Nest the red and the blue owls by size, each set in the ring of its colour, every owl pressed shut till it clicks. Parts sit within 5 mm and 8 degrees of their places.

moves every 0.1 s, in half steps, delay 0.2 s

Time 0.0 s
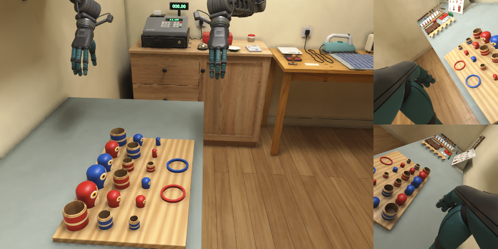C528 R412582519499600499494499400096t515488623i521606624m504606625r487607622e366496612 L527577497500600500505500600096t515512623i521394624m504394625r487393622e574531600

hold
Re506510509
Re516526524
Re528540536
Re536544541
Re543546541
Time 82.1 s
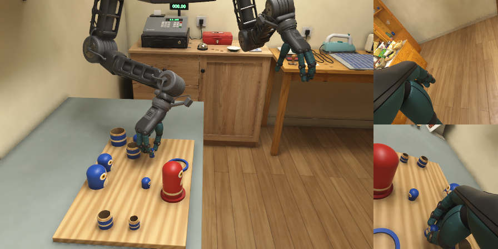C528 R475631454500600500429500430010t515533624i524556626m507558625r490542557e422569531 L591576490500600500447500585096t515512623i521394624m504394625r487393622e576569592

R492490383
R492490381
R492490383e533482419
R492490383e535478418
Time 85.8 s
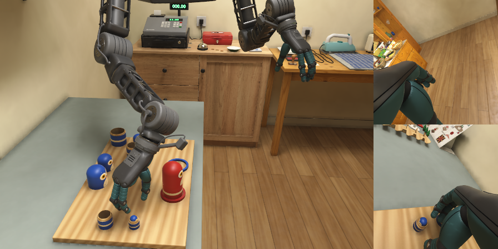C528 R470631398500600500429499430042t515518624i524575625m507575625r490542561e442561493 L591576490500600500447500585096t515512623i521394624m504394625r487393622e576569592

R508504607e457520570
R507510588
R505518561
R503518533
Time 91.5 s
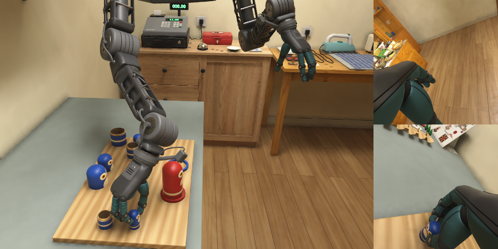C528 R470636389499600500429500430021t515527624i524563625m506563625r490543556e451556485 L591576490500600500447500585096t515512623i521394624m504394625r487393622e576569592

R500500500t500505499i499498499m500498499
R498498500t501500500i500499500m500499500
R498496498t500498500i500502500m500502500
R500492500t500496500i500504500m500504500
R507476506t500491500i500511500m500511500r500499502
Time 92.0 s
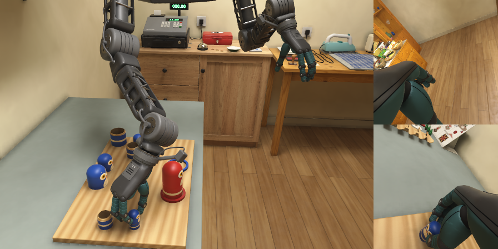C528 R470636389500600500429500430022t515527624i524563625m506564625r490543556e451556485 L591576490500600500447500585096t515512623i521394624m504394625r487393622e576569592

R513462513t500493500r500498506e474512515
R521466523t500496500r500497507e478514517
R526482529r500498506
R521504525r500500504
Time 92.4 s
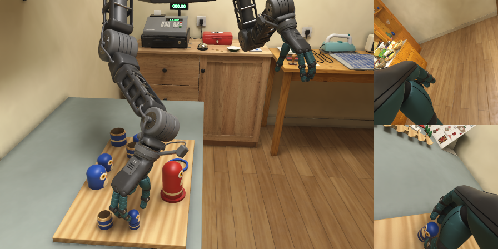C528 R471632390500600500429500430039t515519624i524573625m506573625r490542558e448557486 L591576490500600500447500585096t515512623i521394624m504394625r487393622e576569592

R511520517r500500503
R499526512t500501500
R498530516
R499536522
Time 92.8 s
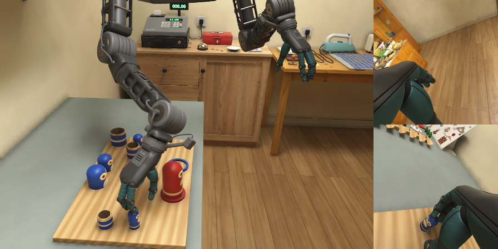C528 R475631395500600499429499430042t515518624i524574625m506575625r490540565e447559489 L591576490500600500447500585096t515512623i521394624m504394625r487393622e576570592

R500540527i500502501
Rm501501502
R499536524i499502502m501502502
R496524516i499502502
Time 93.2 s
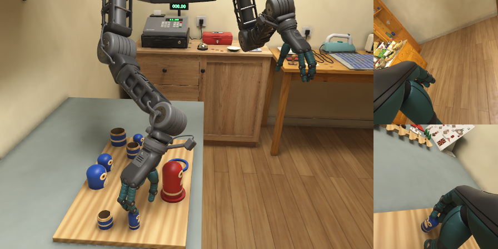C528 R475632395499600497429497430040t515519624i524574624m506574624r490540566e447560490 L590576490500600500447500585096t515512623i521394624m504394625r487393622e576569592

R497512505m501502502
R496498499i498502501
R495488493
R486488482
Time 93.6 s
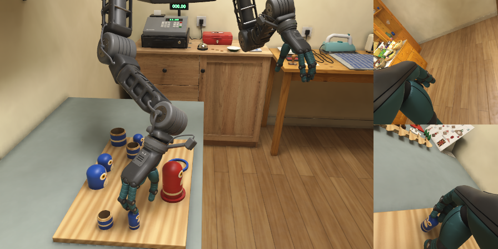C528 R475631395498600497429497430041t515519624i524575626m506575625r490540566e447560490 L591577490500600500447500585096t515512623i521394624m504394625r487393622e576570592

R478494472
R475512474i501499499m499499499
R480528481
R488536491
